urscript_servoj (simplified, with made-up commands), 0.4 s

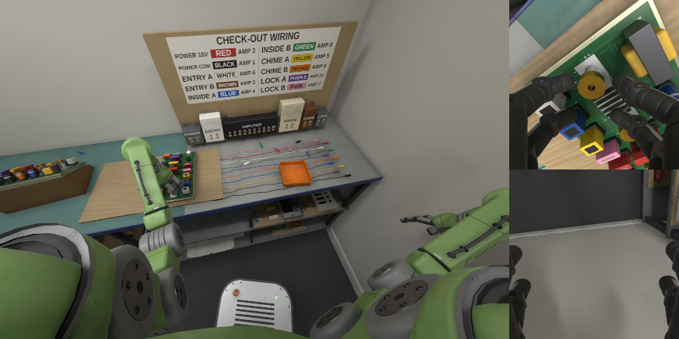R joints 56 -15 85 46 67 -156 -1, 319 -542 126, 0 0 -100, 98 20 0, 126, tips 18 -74 147, 18 74 147, -18 74 147, -18 -74 147. L joints 30 2 45 73 73 -158 -71, 480 409 77, 8 -3 -100, 37 93 0, 34, tips 18 24 146, 18 -26 147, -18 -25 147, -18 24 147. Torso joints 739. Base. Camera 108 6 719, 62 5 -79, 9 -100 0
right: servoj([0.9703, -0.2577, 1.4778, 0.7990, 1.1657, -2.7155, -0.0119])
right: rq_move(0)
right: set_thumb([0.018, -0.074, 0.147])
right: set_index([0.018, 0.074, 0.147])
right: set_middle([-0.018, 0.074, 0.147])
right: set_ring([-0.018, -0.074, 0.147])
left: servoj([0.5271, 0.0383, 0.7809, 1.2680, 1.2750, -2.7561, -1.2439])
left: rq_move(186)
left: set_thumb([0.018, 0.024, 0.146])
left: set_index([0.018, -0.026, 0.147])
left: set_middle([-0.018, -0.025, 0.147])
left: set_ring([-0.018, 0.024, 0.147])
set_torso([0.739])
set_base([0.000, 0.000, 0.0000])

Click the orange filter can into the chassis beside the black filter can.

right: servoj([0.9693, -0.2572, 1.4778, 0.7986, 1.1652, -2.7155, -0.0112])
left: servoj([0.5202, -0.0124, 0.8766, 1.1999, 1.0934, -2.6066, -0.7509])
left: rq_move(192)
left: set_thumb([0.018, 0.023, 0.146])
left: set_index([0.018, -0.024, 0.147])
left: set_middle([-0.018, -0.024, 0.147])
set_base([0.000, 0.000, -0.0001])
